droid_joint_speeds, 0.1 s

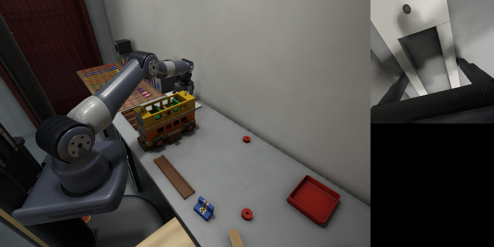R joints -50 80 24 10 72 111, 471 555 16, -8 16 -98, -89 -45 0, 110. Torso joints 457. Base. Camera 337 -426 594, 12 78 -62, 99 -16 -2

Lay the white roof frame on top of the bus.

[0.00, 0.01, -0.03, 0.00, 0.03, 0.01, 0.00, 0.000, 0.000, 0.000, 0.00]
